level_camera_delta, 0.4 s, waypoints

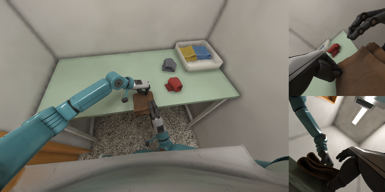R 33 508 242, -31 8 95, -3 -100 7, 84, tips 15 -3 124, 21 96 125, 4 96 126. L 6 525 348, 19 98 8, -90 21 -39, 0, tips 12 -45 122, 21 -46 124, 5 -50 126. Base. Head -5 58. Camera 1350, 0 85 53, 100 0 0

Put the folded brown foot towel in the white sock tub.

R500504500500498500484t499509500i500491500m500492500 L500502499500500500500t507474487i497519490m500511493 B500499500
